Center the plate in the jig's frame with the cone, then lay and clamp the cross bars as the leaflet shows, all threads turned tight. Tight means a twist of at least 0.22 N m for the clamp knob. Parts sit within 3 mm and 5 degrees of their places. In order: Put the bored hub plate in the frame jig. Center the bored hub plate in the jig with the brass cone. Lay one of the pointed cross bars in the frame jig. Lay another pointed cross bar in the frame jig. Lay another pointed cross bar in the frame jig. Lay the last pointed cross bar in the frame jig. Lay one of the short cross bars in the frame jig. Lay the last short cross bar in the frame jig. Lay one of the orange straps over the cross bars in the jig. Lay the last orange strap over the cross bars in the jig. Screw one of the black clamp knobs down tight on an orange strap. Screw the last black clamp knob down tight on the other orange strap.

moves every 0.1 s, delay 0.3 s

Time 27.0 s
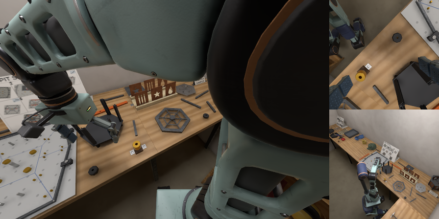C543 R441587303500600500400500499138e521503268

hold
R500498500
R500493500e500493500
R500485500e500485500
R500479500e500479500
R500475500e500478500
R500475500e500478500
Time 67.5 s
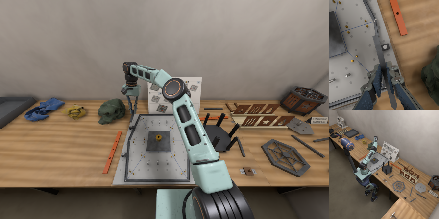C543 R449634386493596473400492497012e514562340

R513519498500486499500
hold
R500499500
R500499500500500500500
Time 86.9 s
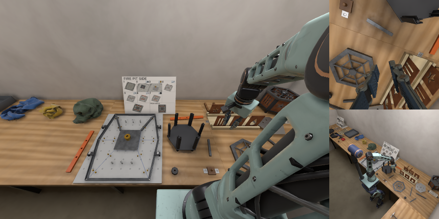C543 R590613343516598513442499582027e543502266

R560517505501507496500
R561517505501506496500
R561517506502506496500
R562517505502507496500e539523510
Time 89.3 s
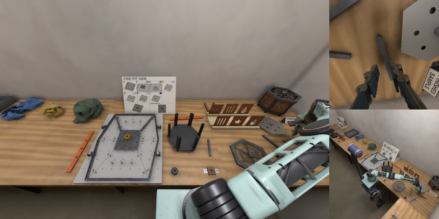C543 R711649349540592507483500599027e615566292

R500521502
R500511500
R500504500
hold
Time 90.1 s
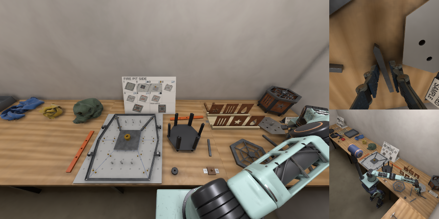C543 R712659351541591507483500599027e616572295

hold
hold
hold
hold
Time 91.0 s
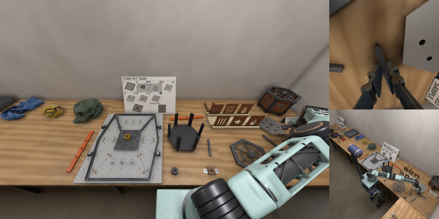C543 R711659351540591507483500599012e616572295

R458458500497504505500
R445472501496504507500
R437481501495504509500
R437485500495504510500
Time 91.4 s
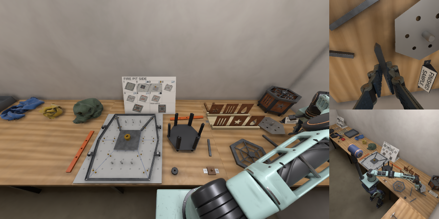C543 R704638351537593505485501599012e613559292

R437487500495504509500e480471498
R436487500495504508500e479473498
R437487500494503506500e477475499
R435487501494502506500
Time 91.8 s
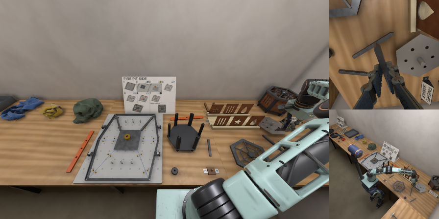C543 R678630351525597497491506599012e603541291

R435486501494502505500
R436486500495502505500
R435487501494500505500e476481500
R436487500494499504500e478484500
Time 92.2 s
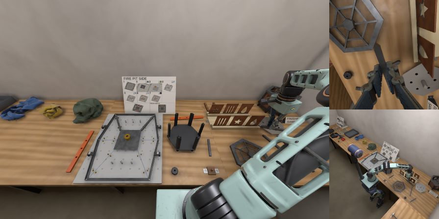C543 R651624351517598488494513599012e593530290

R437487501494498503500e476484501
R437486501494498502500e475486502
R437487501494497501500e475488502
R437487501494495501500e476489503
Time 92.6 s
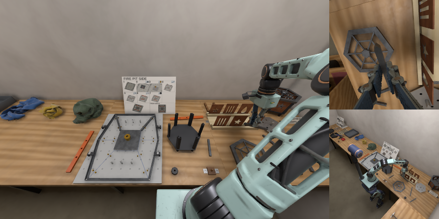C543 R626619351512597481493520598012e582521289

R437486501494493501500e476490503
R438486501494491500500e476491503
R436487500494489499500e476492504
R437487500495488498500e477494504
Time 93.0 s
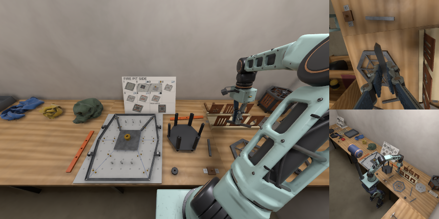C543 R596613351512595473487529595012e571515290

R439488499496487497500e478495504
R437490496496485497500
R437494491497483496500
R438497487498482496500
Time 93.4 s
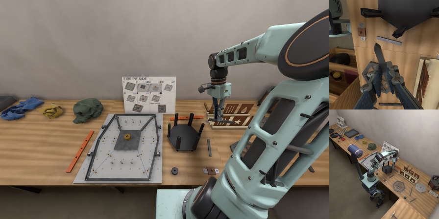C543 R569607351520593468472537589012e561511291

R439500484499481496500
R440502482499480496500e480497499
R441503482501481496500e482499501
R440503482502482497500
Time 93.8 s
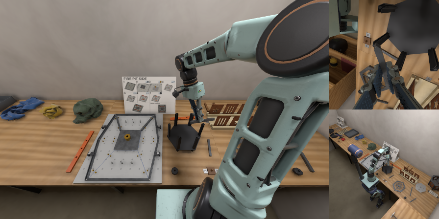C543 R546605348532590471455542579012e550509291

R439502481504482498500
R440502481505484499500
R439503481506485500500e480503509
R439503482506486500500e479506514
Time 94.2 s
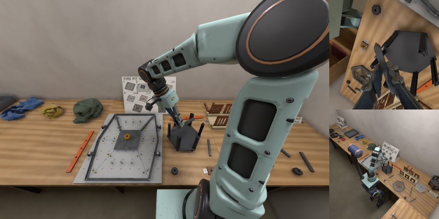C543 R516606339546587485435545562012e541508291

R439503482506488502500e476508514
R439503482507490503500e473509512
R438503482507492505500e470510512
R439503482507494505500e468511510
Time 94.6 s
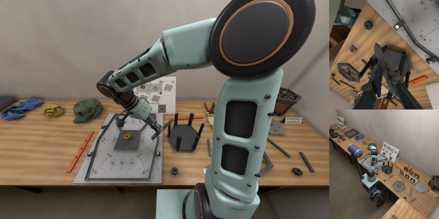C543 R490608330549587504423540550012e531509295

R440503481507495506500e466512508
R438503481507496507500e464514505
R439502482507498508500e463515503
R438502482506499508500
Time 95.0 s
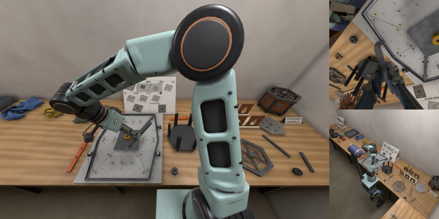C543 R467609323543589517417532545012e518514300

R440503482506500509500
R440504482506501510500
R441510482506501510500e462521493
R445519484506501509500e462525494
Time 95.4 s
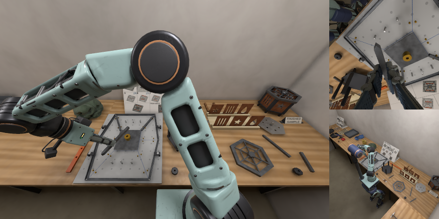C543 R437611313533590528412518544012e501520302

R460537490504501507500
R476552495502501505500
R491560500
R498560502e484525509
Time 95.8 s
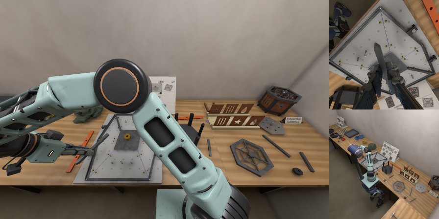C543 R416615306523591535412505546012e484530298

R501553502e487524510
R501538502e490517506
R501519501e495508503
hold
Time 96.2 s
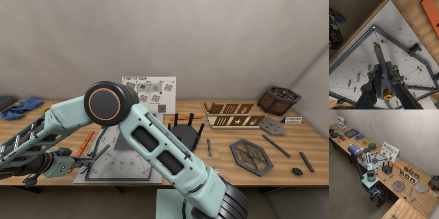C543 R409642304520591536412500547012e474540299

R500499501
hold
R500500500501500500500
R501504500
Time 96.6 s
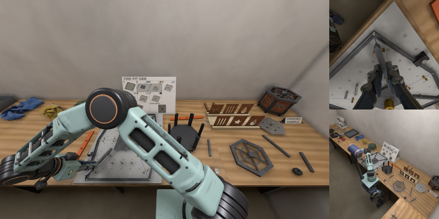C543 R409650305519591536412500547012e471546301

R502508499
R502509500500499499500
R501508500
R501506501500500500500
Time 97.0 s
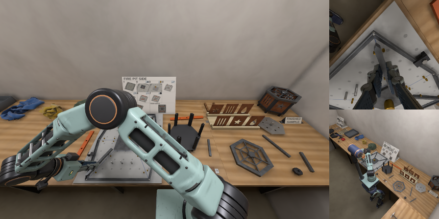C543 R410652305519591536412500547012e471546301

R502505502
R502503502
R500503501
R500504500
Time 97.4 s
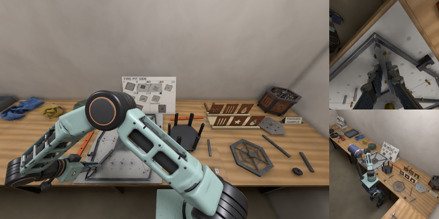C543 R410655305519591536412500547012e470547301

R500504500
R500503500
hold
hold
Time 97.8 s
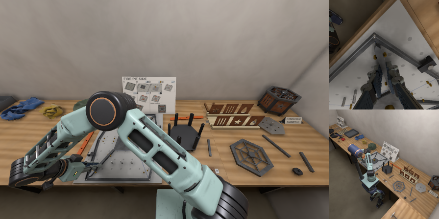C543 R410656305519591536412500547012e470548302

R501502501
hold
hold
R501503501
R501504500
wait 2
R500504500500500499514
hold
R501504500500500500500
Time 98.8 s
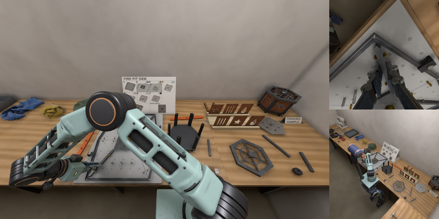C543 R410657305519591536412500547012e469548302

hold
hold
R500501500
hold
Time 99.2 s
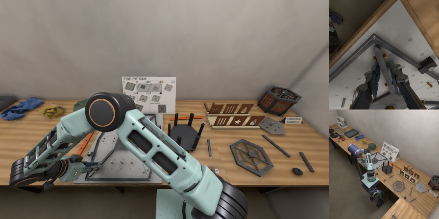C543 R410657305520591536412500547026e469548302

hold
hold
Re501505506
Re503512514
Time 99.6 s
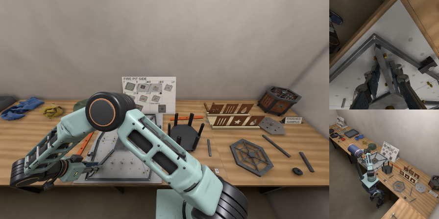C543 R410657305519591536412500547026e469548302

Re503517518
Re503518519
R500498500e504517518
R500482501e507502510
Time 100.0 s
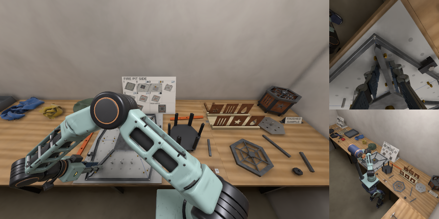C543 R410657305519591536412500547026e470550304

R501461500e511484501
R503445500e514473497
R507442501500502500500e517470496
R520446506499505500500e527467501
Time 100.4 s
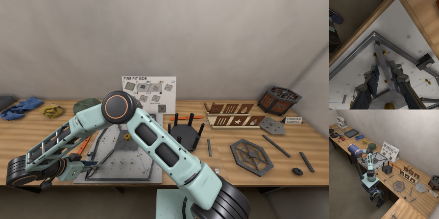C543 R411654305519591536412500547026e472555310

R536457511498509500500e536468507
R549472516498512501500e545470512
R557485518498514501500e550473513
R561491520498515501500e554475510
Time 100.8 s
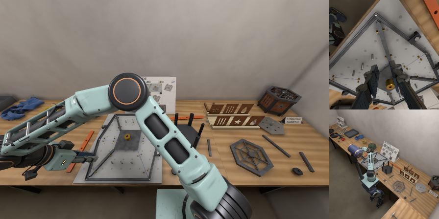C543 R414631306520592535413500549026e481542310

R560493519498515501500e554477505
R560493518498515501500e554478500
R560493518497515501500e555479495
R562493520497516501500e557480490
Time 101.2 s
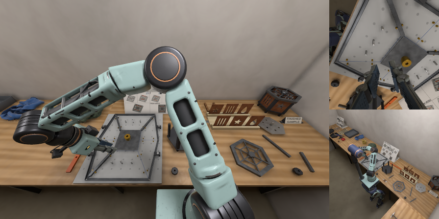C543 R437622314523593528424499565026e502530315

R562493520498516501500e556483485
R561493519499515501500e554485481
R561492518499515501500e552488479
R560492519498515502500e550492478
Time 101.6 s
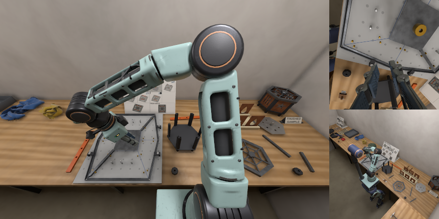C543 R466618323526595519443500582026e527520313

R560493519498515502500e548496477
R560493519499515501500e545500478
R560493519499515501500e543503478
R561492520499515502500e542506477
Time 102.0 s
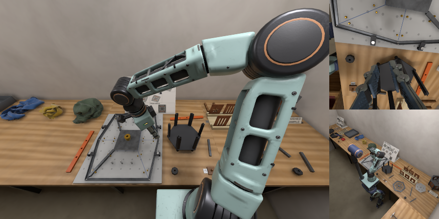C543 R489615330526596512460500591026e551515304

R560492518500515502500e538507478
R560493517500515501500e534508478
R561495517500515501500e531509478
R562498513500515502500e529510476
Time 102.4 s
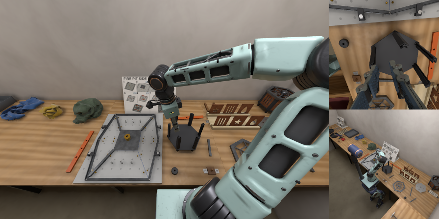C543 R518611340523597504483500599026e571516294

R563501509500515502500e527510475
R562505503501515502500e524510474
R562508500501515501500e522511473
R563509498501514501500e520511474
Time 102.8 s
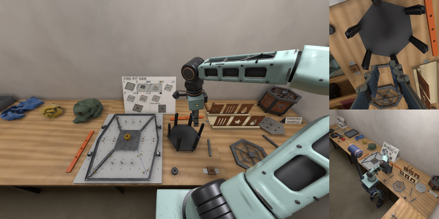C543 R545610346519598499506500600026e586521284

R562510497501514502500e518512477
R562511496501515502500e517512479
R562511497501515501500e515513482
R561510497501514501500e513513485
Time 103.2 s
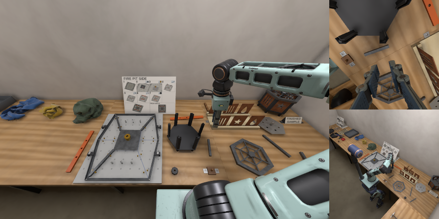C543 R568612346516599496525500597026e596526272

R561510497501514502500e513514487
R562510497502514502500e513515490
R561510497502514501500e513516493
R563510497502515501500e513517497
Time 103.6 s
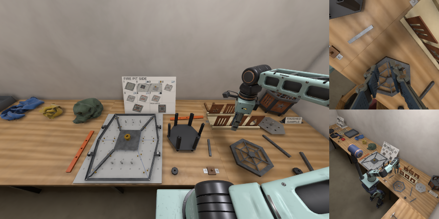C543 R599617345510599494548500588026e604532264

R563510497502515501500e513518500
R561510497502515501500e513519503
R561510498502515501500e513521506
R562510498502514500500e512523510
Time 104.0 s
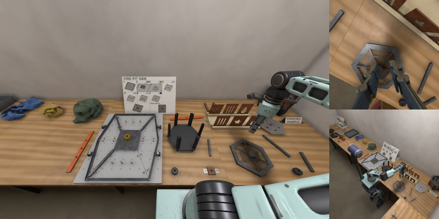C543 R626622343505600495566501575026e610539261

R562511498502514500500e511524514
R562511498503515500500e511525518
R560514499503514500500e510527523
R551527500502512500500e509533523
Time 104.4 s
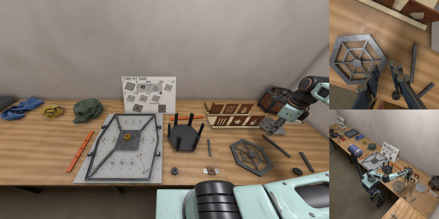C543 R649626342502600496579501561026e615549263

R540539501502509499500
R525544501501506499500
R510539502
R501523503
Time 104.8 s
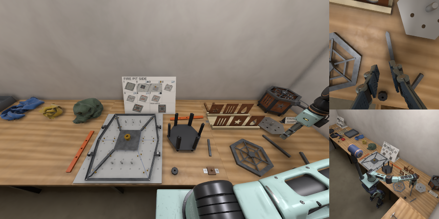C543 R676636341499600500591501542026e620562273

R499508502
hold
hold
R499512503
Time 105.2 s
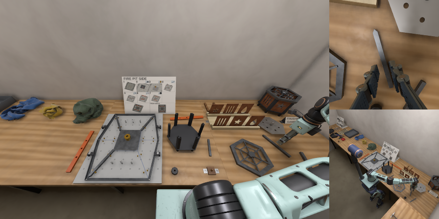C543 R681649341499600500592501539026e622571277

R498523504e502513499
R498527503
R500521502
R500512501
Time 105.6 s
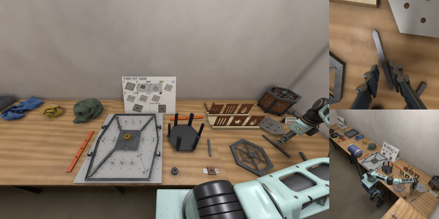C543 R681653342500600500592500539026e622572277

hold
hold
hold
R500500500500500500474
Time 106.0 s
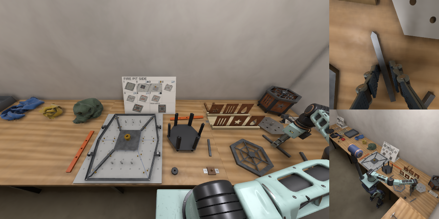C543 R680660342500600500592500539026e623577277

hold
hold
hold
hold
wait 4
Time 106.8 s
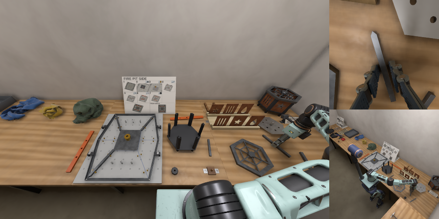C543 R680660342500600500592500539026e623577277

hold
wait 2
R493484500500496500500
R483469501500492500500
R465464503500485499500e496469476
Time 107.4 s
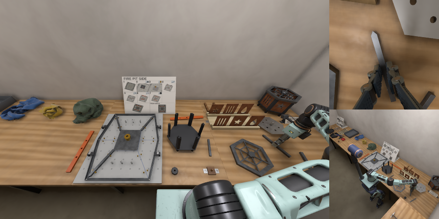C543 R680660342500600500592500539012e623577277

R450471504500478500500e496471473
R442475505500474501500e494472476
R442477505500474501500e493475482
R441478506499474501500e492478486
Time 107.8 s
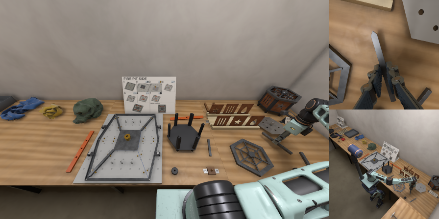C543 R673651343501600500587499550012e622568271

R441478505499474501500e492480491
R440478506499474502500e492482493
R441478506500474502500e492484496
R442478506500474501500e493486499
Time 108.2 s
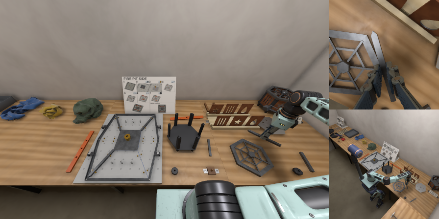C543 R648640345502600501562498579012e619557262

R441477505499474501500e493487502
R440477505499474501500e493488506
R440478506500474501500e494490508
R441478506500474501500e494490512
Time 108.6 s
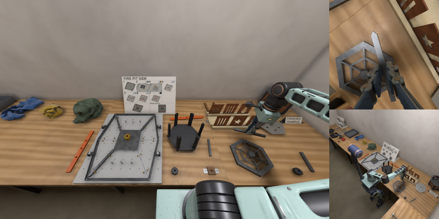C543 R622631347501600501527499596012e615549259

R441478506499474501500e494491516
R441479505499473501500e494493518
R440481501500473501500e494495518
R439485495500473501500e494495517
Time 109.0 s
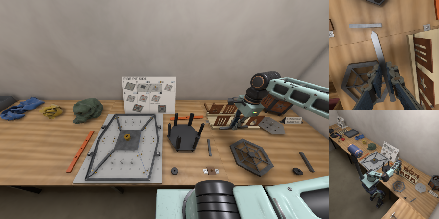C543 R596622349501600501488499599012e612544262

R438490489499473501500e494496517
R440495484499474501500e495498517
R441498480500474501500e495499518
R441499478500474501500e494498522
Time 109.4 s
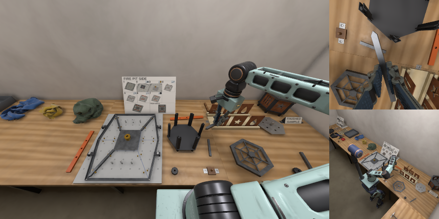C543 R570614349501600501450500586012e609540270

R441500478499474501500e490497527
R440500478499473501500e486496532
R441499478499474501500e482495534
R441499478499475501500e477494537
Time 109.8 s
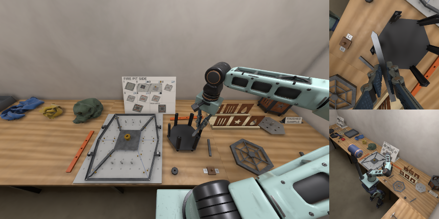C543 R548613342501600501424500565012e607539278

R441500478499474501500e471493539
R440499478500474501500e465492540
R440499477500474501500e460492539
R440499477499474501500e454492538
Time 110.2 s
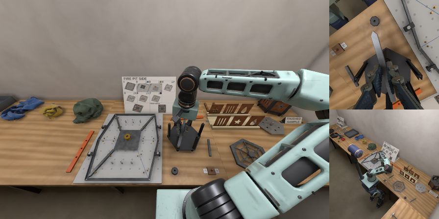C543 R520613330501600500403501526012e598536293

R440501478499474501500e449493535
R442508479499475501500e447496532
R447517480499477501500e447500529
R461535486500483501500e456506526
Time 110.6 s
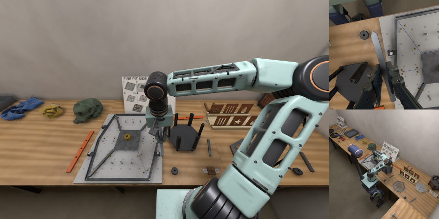C543 R494613320501600500401501486012e580531309

R478551494500491502500e468511521
R491560498500496502500e477516520
R497560501e481518519
R499549502e484515515
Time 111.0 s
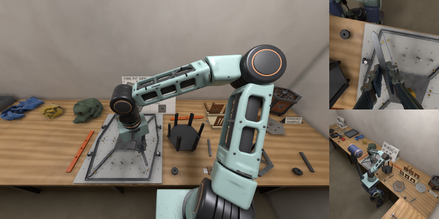C543 R473621312502600500411502455012e557531322

R500536501e488512512
R501519501
hold
R500500501
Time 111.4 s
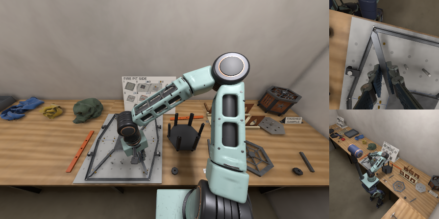C543 R471646311501600499412501452012e547538330

hold
hold
R500502499
R499504498500500501500
